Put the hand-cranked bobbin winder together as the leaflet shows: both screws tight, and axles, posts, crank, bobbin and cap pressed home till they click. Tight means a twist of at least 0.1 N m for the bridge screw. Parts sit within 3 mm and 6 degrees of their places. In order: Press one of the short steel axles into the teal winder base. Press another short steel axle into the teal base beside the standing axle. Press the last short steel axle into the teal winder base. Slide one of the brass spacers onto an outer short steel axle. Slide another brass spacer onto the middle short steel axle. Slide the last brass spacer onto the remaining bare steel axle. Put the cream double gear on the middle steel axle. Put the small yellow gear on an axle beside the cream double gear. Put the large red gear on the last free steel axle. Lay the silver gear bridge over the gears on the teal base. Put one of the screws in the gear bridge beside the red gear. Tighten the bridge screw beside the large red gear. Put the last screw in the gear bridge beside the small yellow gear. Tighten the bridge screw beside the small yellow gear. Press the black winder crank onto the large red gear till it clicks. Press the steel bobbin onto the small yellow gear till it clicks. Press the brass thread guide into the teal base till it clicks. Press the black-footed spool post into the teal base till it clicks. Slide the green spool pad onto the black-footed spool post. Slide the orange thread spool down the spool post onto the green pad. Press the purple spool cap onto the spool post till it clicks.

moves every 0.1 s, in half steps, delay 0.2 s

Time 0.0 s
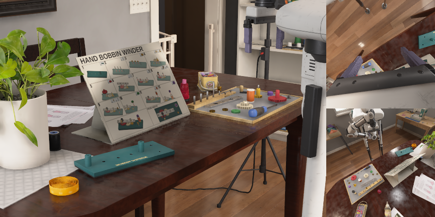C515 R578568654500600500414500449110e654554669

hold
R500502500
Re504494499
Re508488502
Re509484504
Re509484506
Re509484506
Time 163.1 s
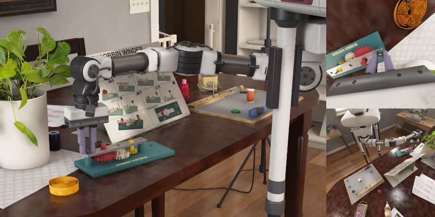C515 R449629603498600501423500436018e519576659

R500500500502392498500
R500500498502392498500
R500500500502400500500
R500500500502436500500
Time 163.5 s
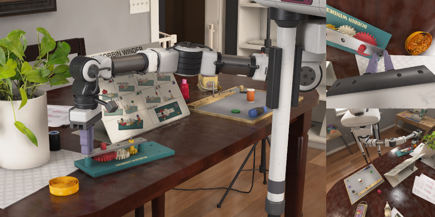C515 R449629603498600501493501400018e519576660

hold
hold
R500500500500500500482
hold
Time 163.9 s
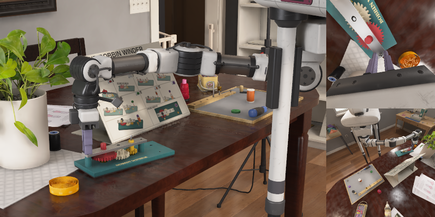C515 R449629603498600501531502405018e519576660

hold
hold
hold
hold
R500500500500508500500
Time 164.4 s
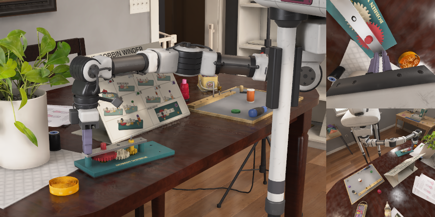C515 R449629603498600501531502405010e519576660

R500500500498546500500
R500500500498584500500
R500500500498604502500
R500500500498608502500
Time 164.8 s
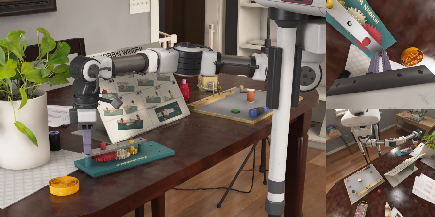C515 R449629603498600501499501400010e519576659

R500500500498608502500
R500500500498606502500
R500500500496606501500
R498500498496608501500
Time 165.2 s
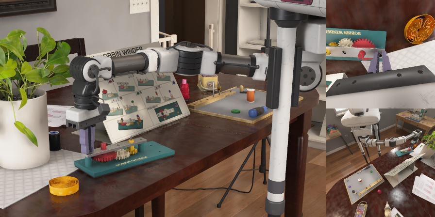C515 R449629603498600502427500431010e519576659

R498500498498608502500
R498500498498608502500
R498500498498608502500
R498500500498608502500
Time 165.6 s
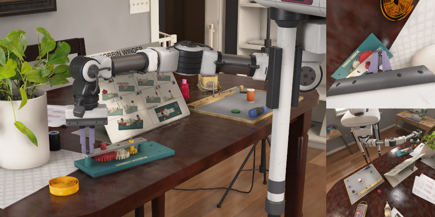C515 R449629603499600502400499505010e519575659

R496500497497608504500
R496500497497608504500
R496500499497608504500
R496500499498600502500
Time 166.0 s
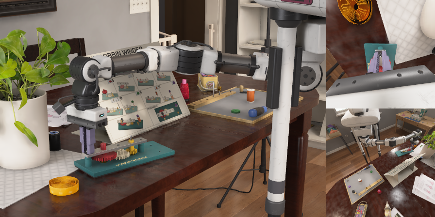C515 R449629603499600502435498576010e519574659

R496500499498562502500
R496500499500522502500
R496500499500504502500
hold
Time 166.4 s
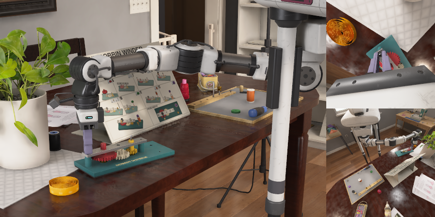C515 R449630603499600502477498597010e519574659

hold
R500500500500500500500
hold
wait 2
R500500500500500500510
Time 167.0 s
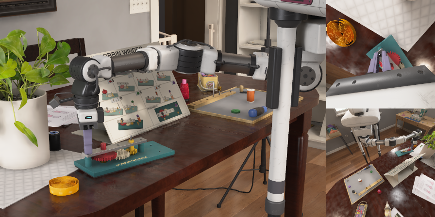C515 R449629603499600501478498597010e519574659

R500500500500500500508
hold
hold
hold
hold
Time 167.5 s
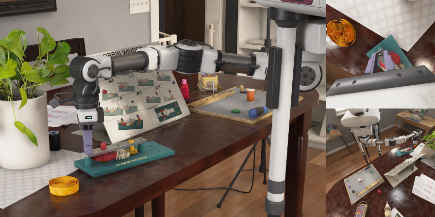C515 R449629603499600501478498597018e519574659

R500500500500496502500
R500500500500462502500
R500500500502420500500
R502500500502398498500
R500500500502394498500
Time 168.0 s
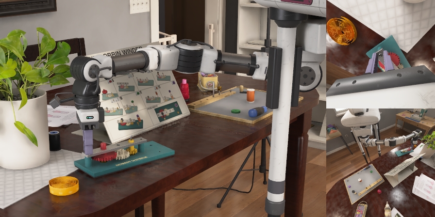C515 R449629603498600501459498591018e519574660

R500500502502392498500
R500500500502392498500
R500500500502392498500
R500500500502392500500
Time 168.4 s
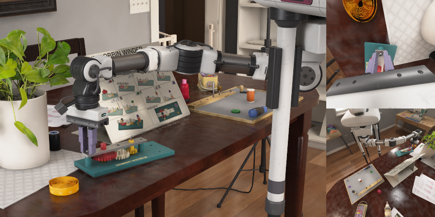C515 R449629603498600501406498534018e519575660

R500500500502392500500
R500500500502392498500
R500500500502394498500
R500500500502394498500
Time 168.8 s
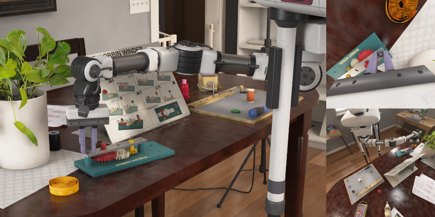C515 R449629603498600501410499456018e519576660

R500500500502392498500
R500500500502392498500
R500500500502392500500
R500500500502396500500
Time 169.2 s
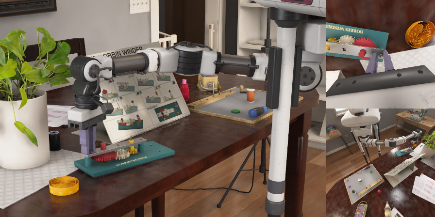C515 R449629603498600501469501405018e519576660

R500500500502428500500
R500500500502470500500
hold
R500500500500500500482
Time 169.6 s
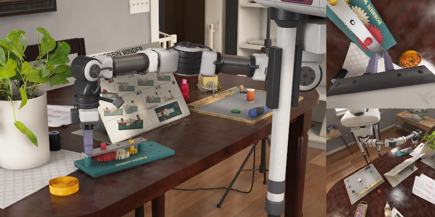C515 R449629603498600501530502405018e519576661

hold
hold
hold
R500500500500504500500
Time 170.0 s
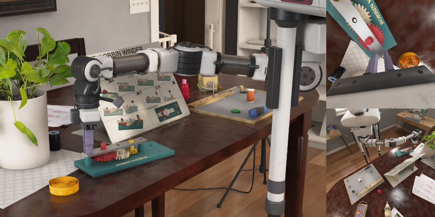C515 R449629603498600501531502405010e519576661

R500500500500538500500
R500500500498578500500
R500500500498602500500
R500500502498608502500
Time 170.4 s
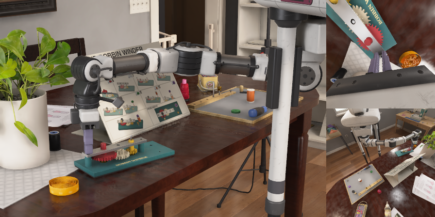C515 R449629603498600502512502401010e519576661

R500500502498608502500
R500500502498606502500
R500500502498608502500
R502500502498608502500
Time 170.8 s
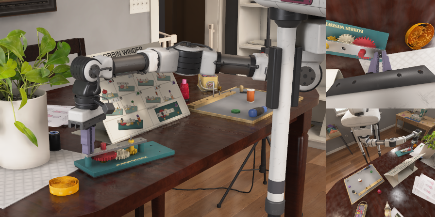C515 R449629603498600502437500422010e519576660

R502500502498608502500
R501500504498608500500
R503500505498608500500
R503500505498608500500
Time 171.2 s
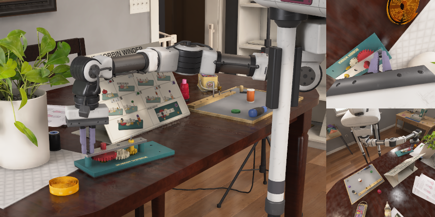C515 R449629603498600501400498491010e519575660

R503500505498608500500
R504500503498608500500
R505500503498608500500
R505500503498604500500
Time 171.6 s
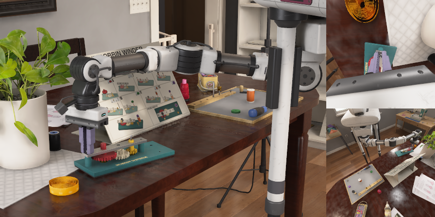C515 R449629603498600501425498566010e519574660

R505500503498570498500
R505500503500528498500
hold
hold
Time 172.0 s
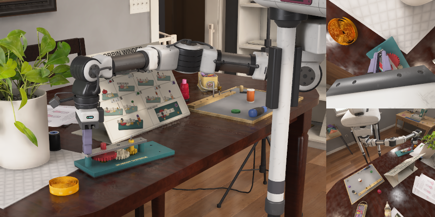C515 R449629603497600500476499597010e519574661

hold
R500500500500500500500
hold
hold
hold
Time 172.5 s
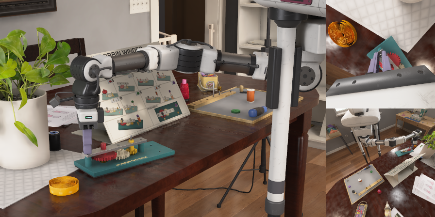C515 R449629603497600501478499597010e519574660

R502498500500500500510
R502498500500500500508
hold
hold
hold
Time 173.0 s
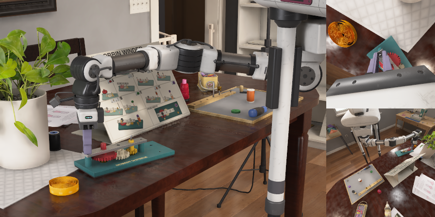C515 R449629603497600501478499597020e519574661

R498502500
R498502500500498498500
R498502500503470496500
R498500500502428498500
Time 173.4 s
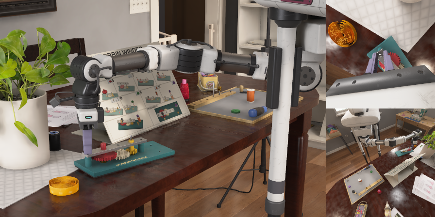C515 R449629603498600501477499597018e519574660

R498500500502402500500
R500500500502394498500
R500500498502392498500
R500500498502392500500
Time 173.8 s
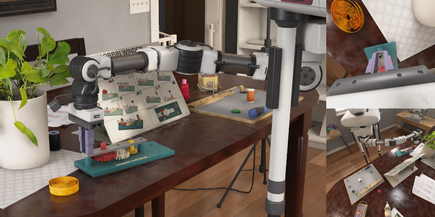C515 R448629603498600501423498564018e519575659

R500500502502392500500
R500500502502392498500
R500500500502392498500
R500500498502392498500
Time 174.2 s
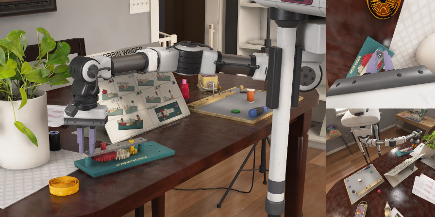C515 R448629603498600501401498489018e519575659

R500500500502394498500
R500500500502394500500
R500500500502392500500
R500500500502392498500
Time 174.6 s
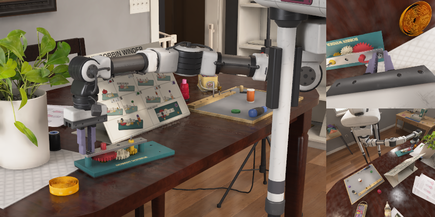C515 R448629603498600501439500421018e519576659

R500500500504392499500
R500500500502392500500
R500500500502420500500
R500500500502464500500
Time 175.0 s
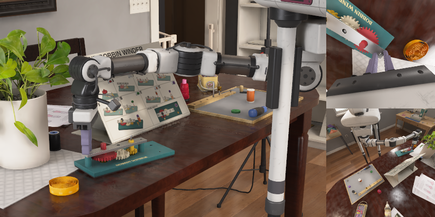C515 R448629603498600501515501401018e519576659

hold
R500500500500500500482
hold
hold
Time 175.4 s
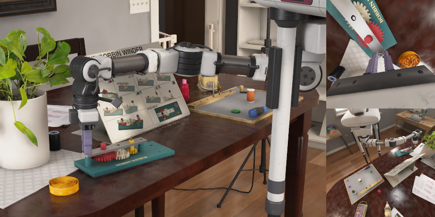C515 R448629603497600501531502405018e519576659

hold
hold
R500500500498528500500
R500500500498572500500
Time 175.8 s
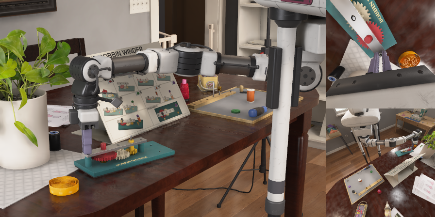C515 R448629603498600501531502405010e519576659

R500500500498600500500
R500500500498606502500
R500500498498606502500
R500500498496608501500
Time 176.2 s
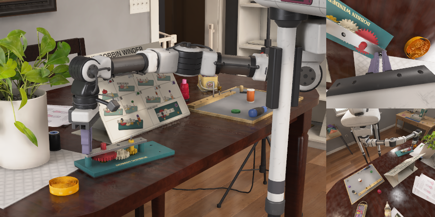C515 R448629603498600502467501406010e519576659

R498500498496608501500
R498500498498606502500
R499500496498608502500
R497500495497608504500
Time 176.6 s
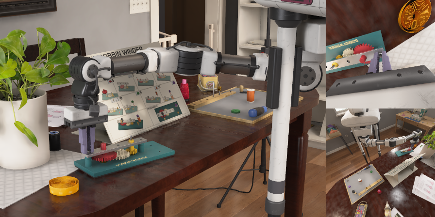C515 R449629603499600502409500458010e519576659

R497500495495608503500
R495500495495608503500
R495500495497608504500
R495498495497606504500
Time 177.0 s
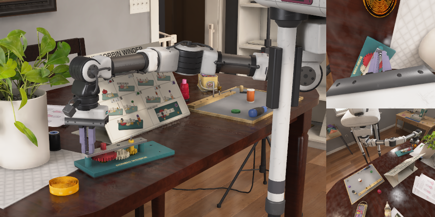C515 R449630603499600502407499537010e519575659

R493498496497606504500
R493498496497608504500
R493500496497580504500
R493500496497538504500
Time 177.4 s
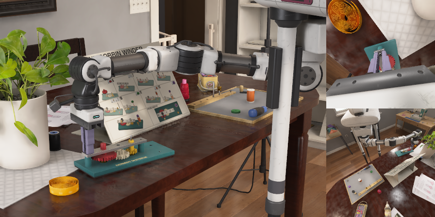C515 R449630603500600502461498592010e519574658

hold
hold
R498502500500500500500
hold
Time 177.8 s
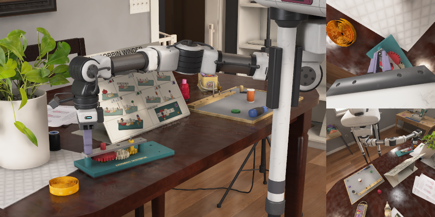C515 R449630603500600501478499597010e519574659

hold
hold
hold
R500500500500500500500
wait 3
R500502500500500500510
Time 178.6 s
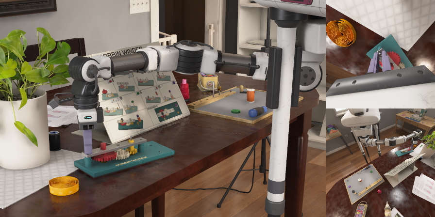C515 R449629603500600501478499598010e519574659

R500502500500500500508
hold
hold
hold
R502500500500498502500
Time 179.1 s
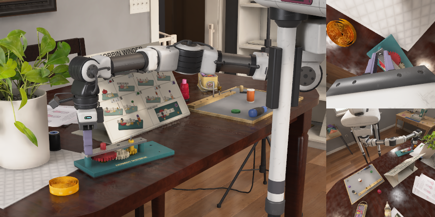C515 R449630603500600501478499598018e519574659

R502500502499484504500
R502500502500444502500
R500500502502410500500
R498500500502396498500
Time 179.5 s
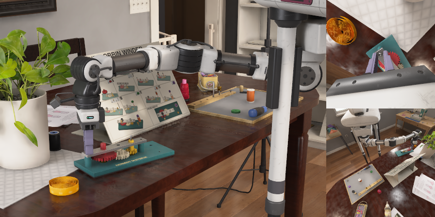C515 R450629603498600501461498592018e519574661

R500500500502392498500
R500500500502392498500
R500500500502392498500
R500500500502392500500
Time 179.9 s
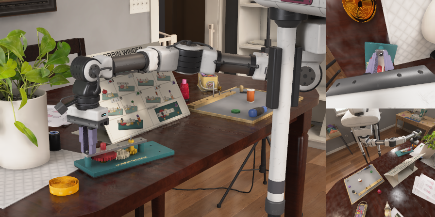C515 R450629603498600501407498537018e519575661

R500500500502392500500
R500500502502394498500
R500500500502394498500
R500500500502392500500
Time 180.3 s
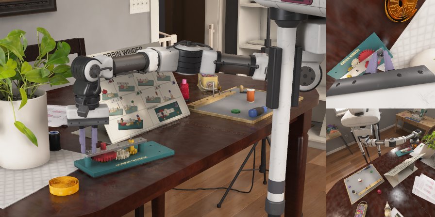C515 R450629603498600501409499458018e519576661

R500500500502392500500
R500500500504392499500
R500500498504392499500
R500500498502394498500
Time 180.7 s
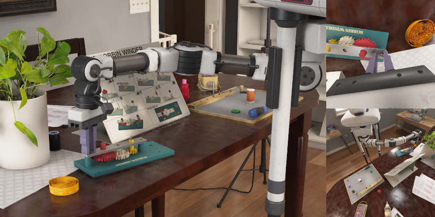C515 R450629603498600501467501406018e519576661

R500500502502406498500
R500500502500446500500
R500500500500482500500
hold
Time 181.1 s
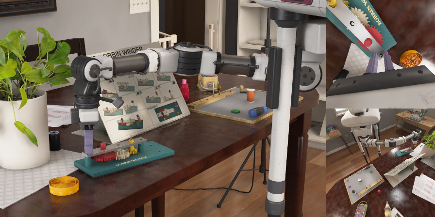C515 R450629603498600501529502404018e519576661

R500500498500500500482
hold
hold
hold
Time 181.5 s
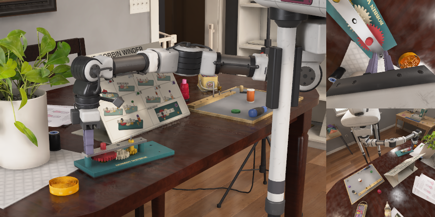C515 R450629603498600501530502405014e519576661

hold
hold
R500500500500514500500
R500500500500554500500
R500500502498590502500
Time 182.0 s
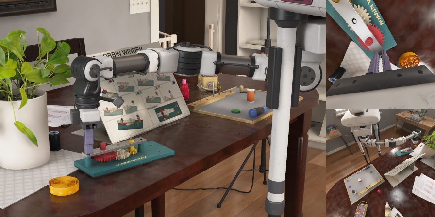C515 R450629603498600501526502404010e519576661

R500500502498606502500
R500500502498608500500
R500500502498608500500
R500500502498608500500
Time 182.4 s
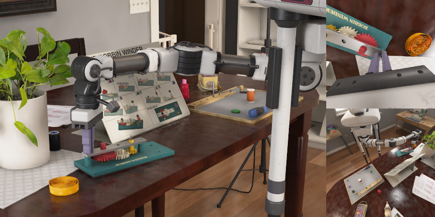C515 R449629603498600501456500410010e519576661

R501500504498608502500
R501500504500608502500
R503500505498608500500
R503500505498608500500
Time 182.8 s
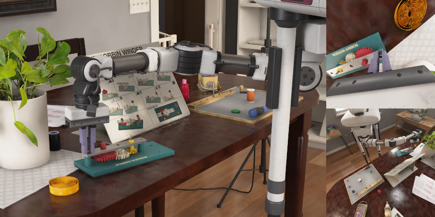C515 R449629602497600501405498470010e519575660

R505500507498608498500
R505500505498608498500
R507500505498608498500
R507500505500608498500
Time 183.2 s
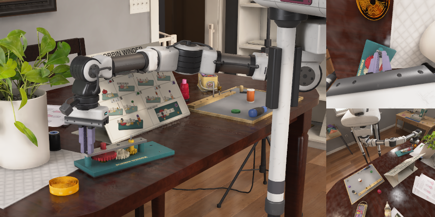C515 R449629602497600500412498548010e519575660

R507500505500608498500
R507500504498594498500
R507500504498554498500
hold
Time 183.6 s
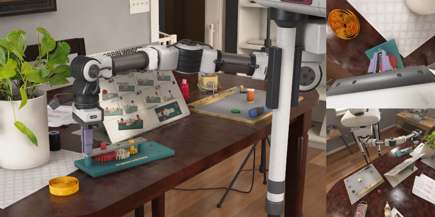C515 R449629603497600501470499595010e519574661

hold
R502498500500500500500
hold
hold
